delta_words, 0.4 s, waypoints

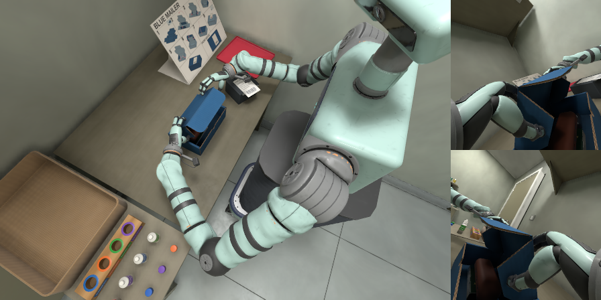R -35 688 573, -41 68 -60, -73 -65 -23, 55, tips 14 6 104, 18 74 105, 3 73 105. L -119 688 408, 24 69 69, 24 64 -73, 55, tips 14 -5 105, 18 -74 105, 3 -72 105. Base. Camera 1574, 4 91 42, 100 -5 0

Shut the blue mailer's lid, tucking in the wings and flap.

R right 7 down 15 near 4 tipaway 1 ccw 3 tipleft 6 close 2t499504501i500499500m500499500 L right 7 down 15 near 3 tipaway 5 cw 3 tipleft 4 close 2t499499499i499502500m500500500 B500500500
